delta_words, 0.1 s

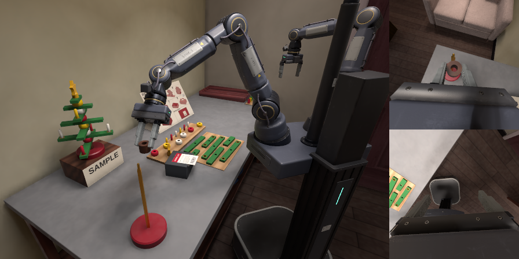R 571 280 1267, 0 100 0, 96 0 28, 110. L -156 320 541, -19 73 -65, -96 0 28, 34. Base. Camera 656, -1 45 89, 100 1 0

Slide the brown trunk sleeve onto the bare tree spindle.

R right 0 L left 3 up 2 near 13 tipaway 0 close 10 B500500500
